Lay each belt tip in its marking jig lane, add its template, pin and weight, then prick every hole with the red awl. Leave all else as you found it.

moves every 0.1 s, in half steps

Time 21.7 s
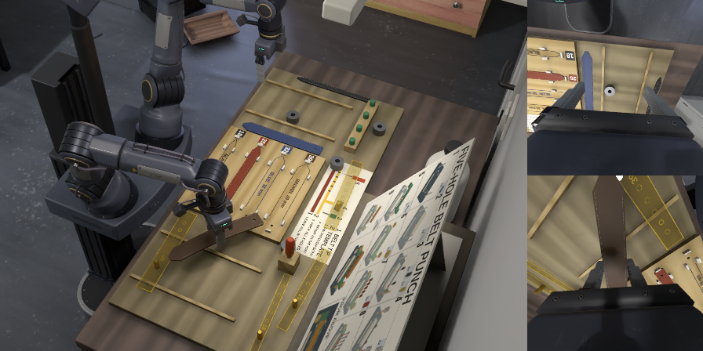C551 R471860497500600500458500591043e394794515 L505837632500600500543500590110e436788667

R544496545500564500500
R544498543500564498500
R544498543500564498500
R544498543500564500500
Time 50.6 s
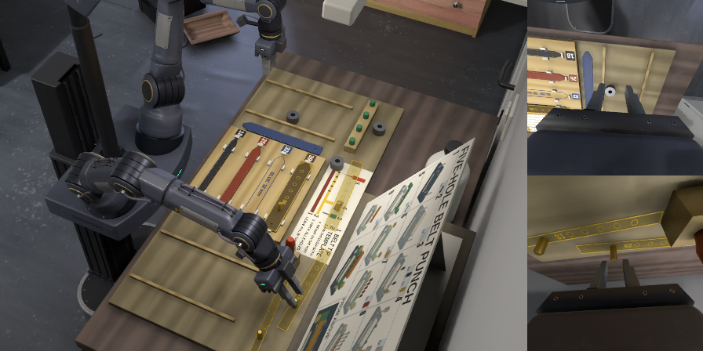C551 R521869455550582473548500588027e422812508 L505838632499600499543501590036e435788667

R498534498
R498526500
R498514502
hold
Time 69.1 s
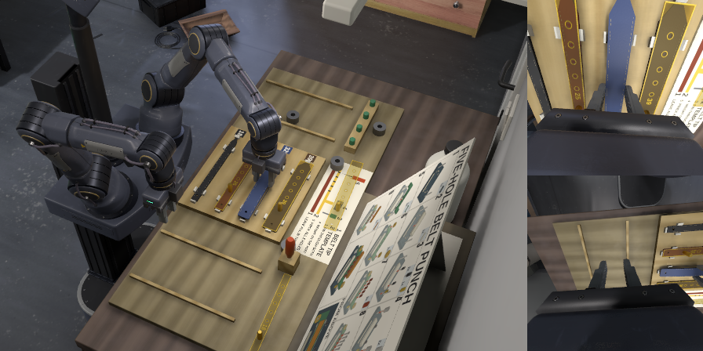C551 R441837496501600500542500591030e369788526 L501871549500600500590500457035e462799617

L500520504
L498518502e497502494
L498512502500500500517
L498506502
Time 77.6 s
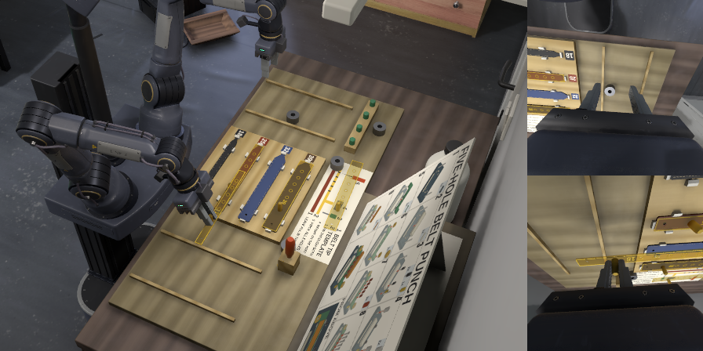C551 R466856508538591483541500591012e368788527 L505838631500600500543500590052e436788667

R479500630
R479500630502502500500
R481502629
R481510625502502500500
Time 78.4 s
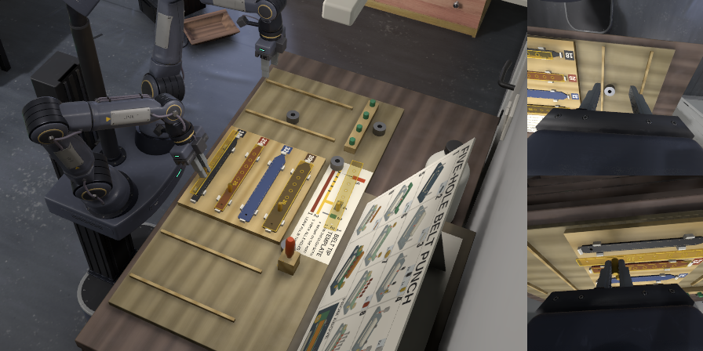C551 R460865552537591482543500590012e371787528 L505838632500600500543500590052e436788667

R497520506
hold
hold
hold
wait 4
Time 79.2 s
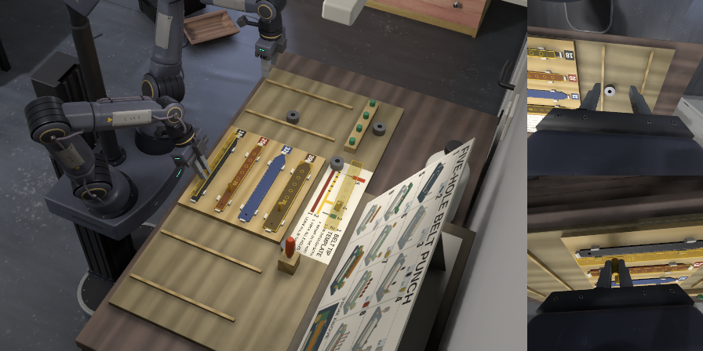C551 R460866552537591483543500590012e372787528 L505838632500600500543500590052e436788667

R498510500
R500520500
R500522500
R498518500498500500518
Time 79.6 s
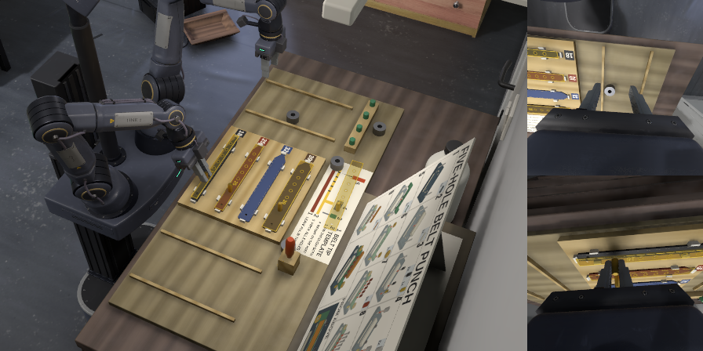C551 R461870552537591483543500590012e374787529 L505838632500600500543500590052e436788667

R496510500
R498504500500500500500
hold
hold
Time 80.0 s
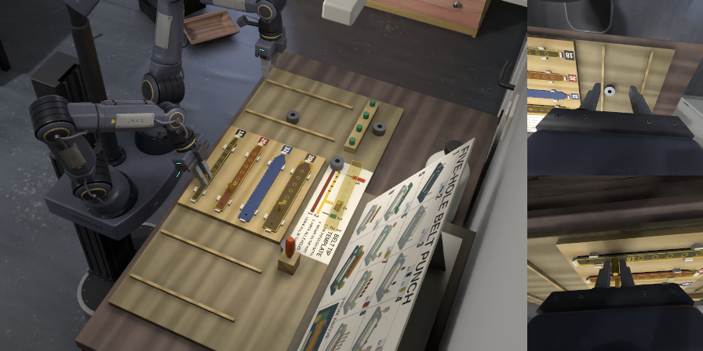C551 R461871552537591482543500590023e375787529 L505838632500600500543500590052e436788667

hold
hold
hold
R498484500
R498468500
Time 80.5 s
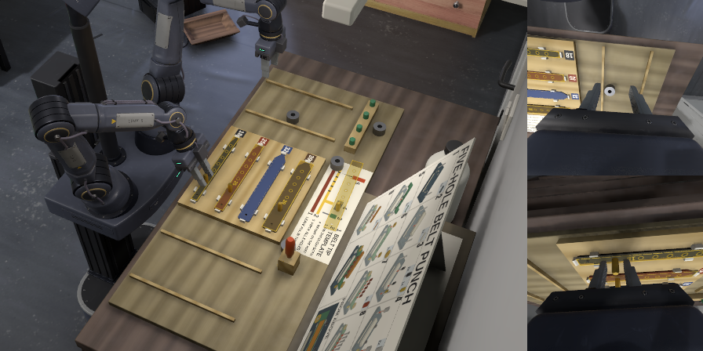C551 R461870552537591482543500590030e374787529 L505838632500600500543500590052e436788667

R502456500
R510456497
R541470490498500498500
R572486483498500496500
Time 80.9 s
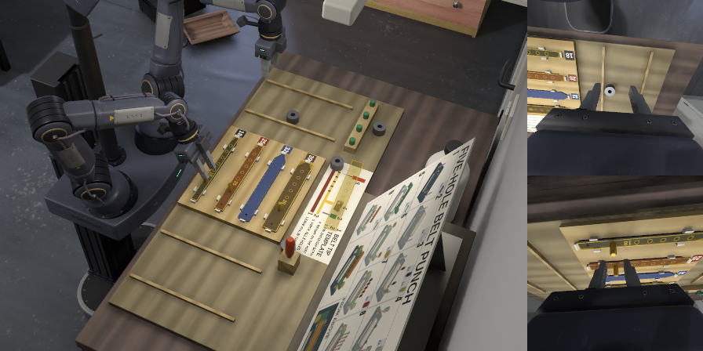C551 R463862551537591482543500590030e375787529 L505838632500600500543500590052e436788667

R601496476499498494500e574494522
R617496472497498494500
R626496471495498493500
R626498469497498492500
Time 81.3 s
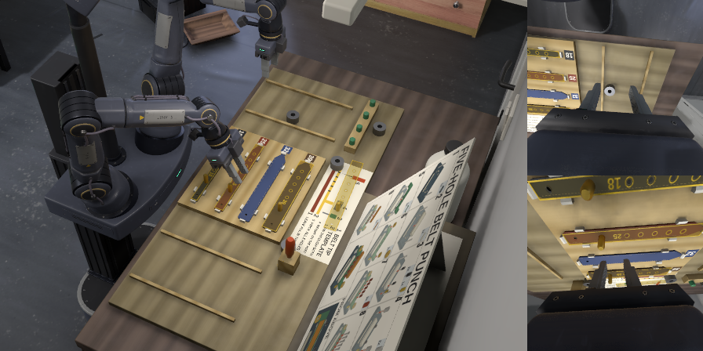C551 R489861545541589480542501591030e393787534 L505838632500600500543500590052e436788667

R626498469497498492500
R624496471497498492500
R623496472497496492500
R624496471497496492500
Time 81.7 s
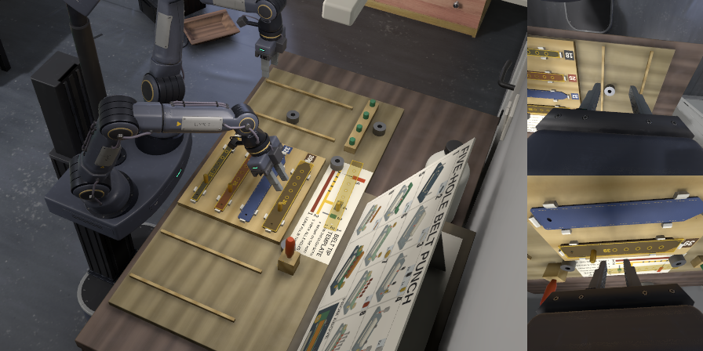C551 R517861539545587479540501591030e415794536 L505838632500600500543500590052e436788667

R624496471497498492500
R624498471497498492500
R615506474497498492500
R597512478499498492500
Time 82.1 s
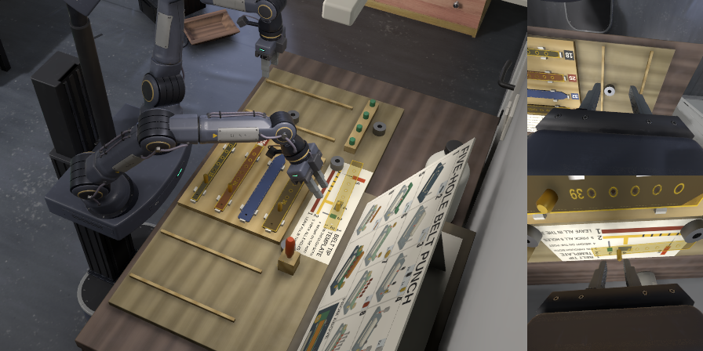C551 R544862532550584478539501592030e436808539 L506838632500600500543500590052e436788667

R562518486
R529520491498500496500
R508512497
hold
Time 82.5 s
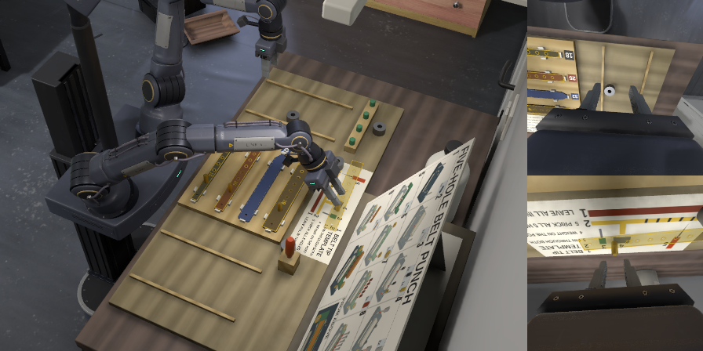C551 R553866530552583478539500592030e444816540 L505838632500600500543500590052e436788667

hold
hold
hold
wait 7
R498514498
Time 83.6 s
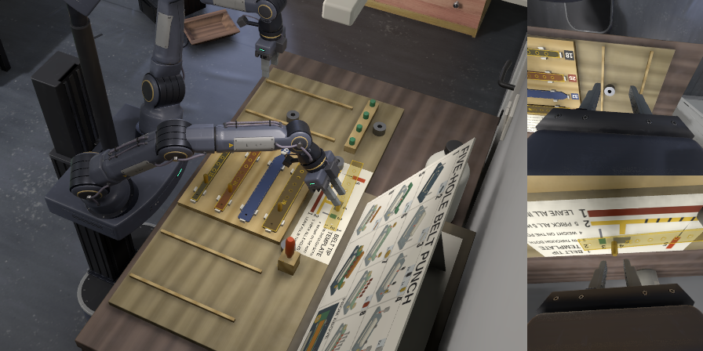C551 R553866530552582478539500592030e444816540 L505838632500600500543500590052e436788667

R498530498502498498500
R498538500
R498534500500500500500
R496528500
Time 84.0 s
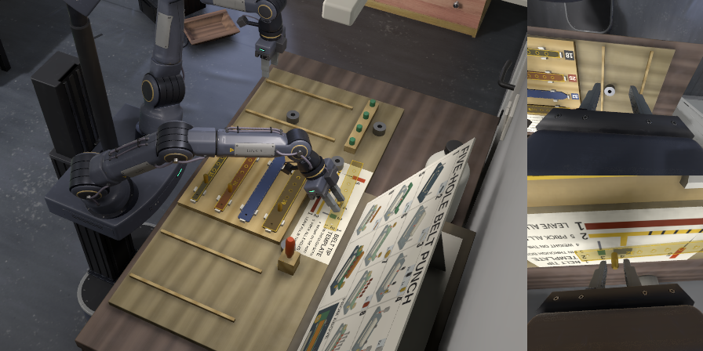C551 R553874530552582478538500592030e444817539 L505838632500600500543500590052e436788667

R496518498
hold
R498502500
R498498502500500500479
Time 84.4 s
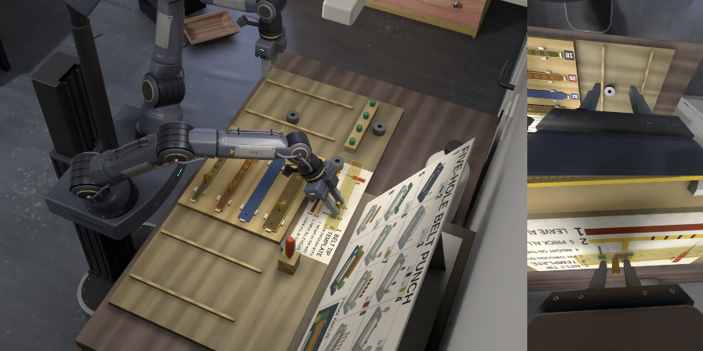C551 R553876530552582478538500592030e444817539 L505838632500600500543500590052e436788667

hold
R496498500
hold
hold
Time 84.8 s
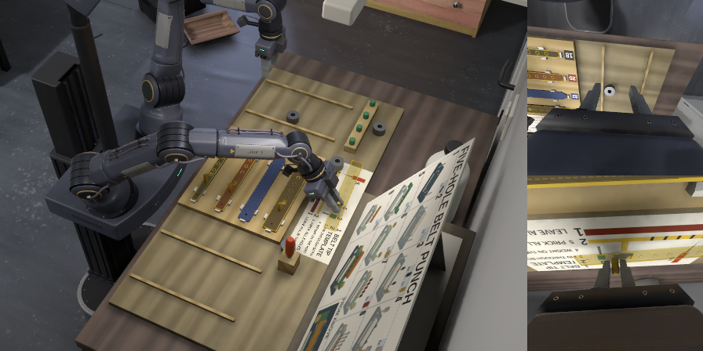C551 R553876530552582478538500592017e444817539 L505838632500600500543500590052e436788667

hold
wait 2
R498498500500500500497
R498498500500500500497
R496498500500500498497
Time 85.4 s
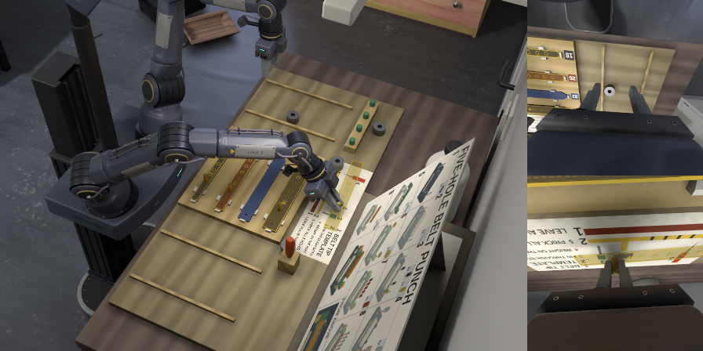C551 R553876530552582478538500592012e444818539 L505838632500600500543500590052e436788667

R496498500500500498497
R496498500500500500505
hold
hold
hold
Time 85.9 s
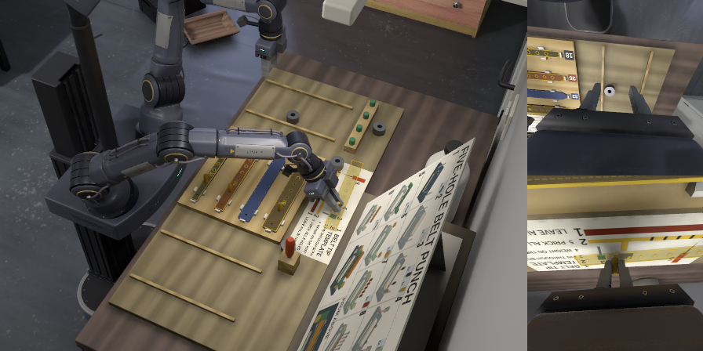C551 R553876530552582478538500592012e444817539 L505838632500600500543500590052e436788667

R496486498
R494470499
R484452500
R470444501500502500500
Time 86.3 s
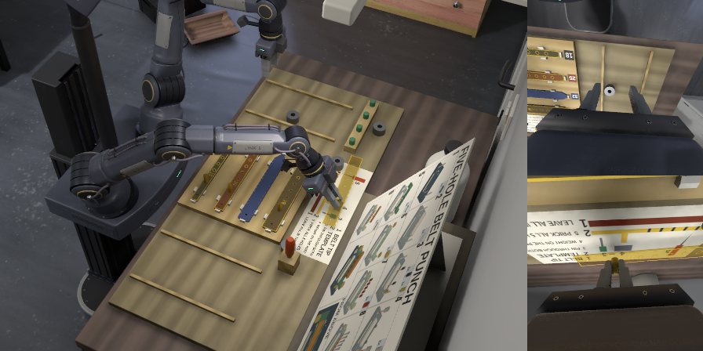C551 R552870530552582478538500592012e443815539 L506838632500600500543500590052e436788667

R451446503
R435454505
R413464505500502500500
R397474505502504500500
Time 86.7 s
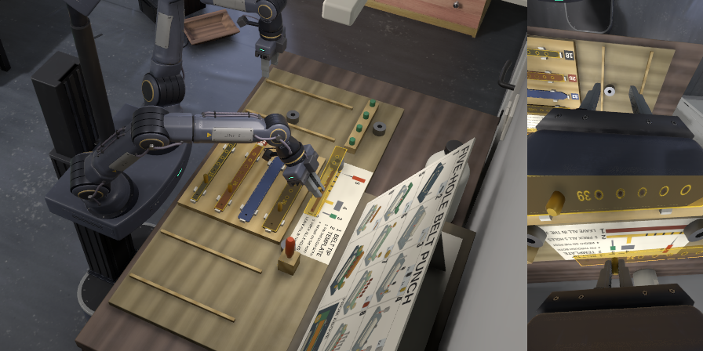C551 R536860532552582477540500592012e430803538 L505838632500600500543500590052e436788667

R383484508e403440484
R378494510500502502500e401448484
R378502510500504502500e401456488
R381506508
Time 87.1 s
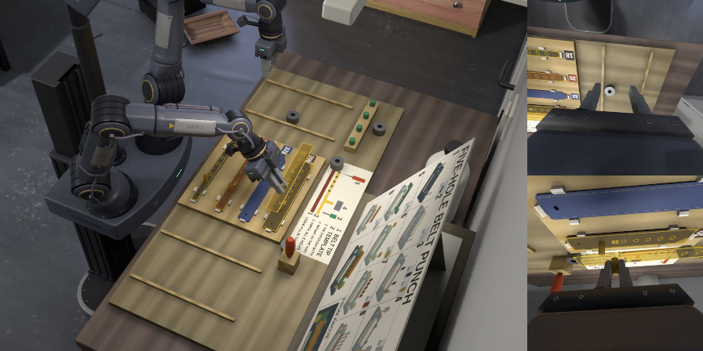C551 R514859533552582476541500591012e408791535 L505838632500600500543500590052e436788667

R393516507500504500500
R417524506
R449528505
R476526502
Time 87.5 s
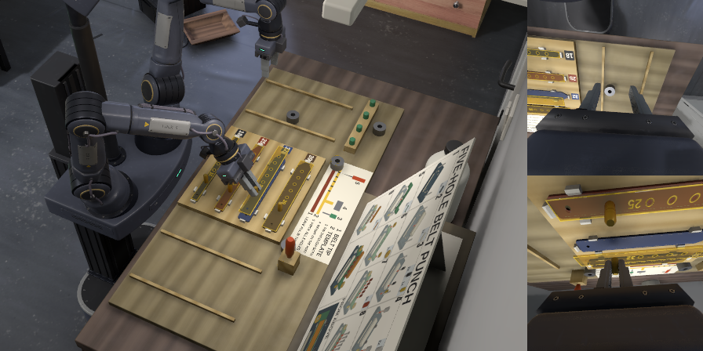C551 R495864535552582475543500590012e394787533 L505838632500600500543500590052e436788667

R490514501
hold
hold
R498498500
hold
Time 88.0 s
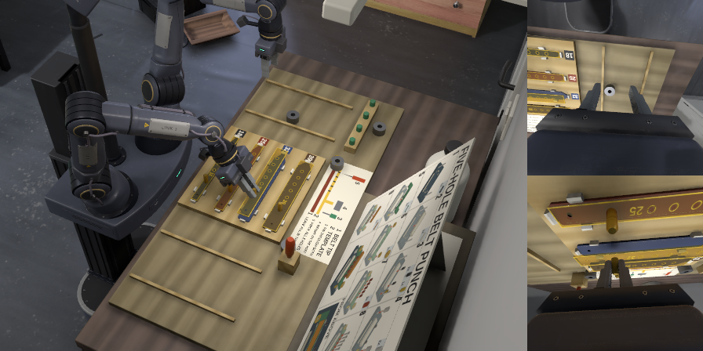C551 R495866535551582475543500590012e394787533 L505838632500600500543500590052e436788667

hold
hold
R500500500
hold
hold
